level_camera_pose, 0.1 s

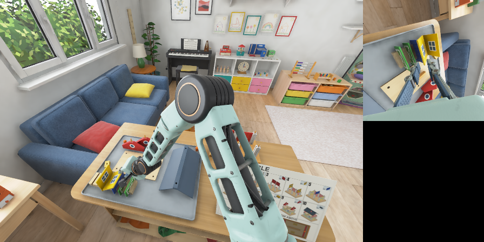R -287 664 400, -60 74 30, -74 -66 14, 24. Base. Camera 811, 0 63 77, 100 0 0
R428666350440574530426434514024 B500500500

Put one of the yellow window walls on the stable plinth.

R427668349430564530436424513024
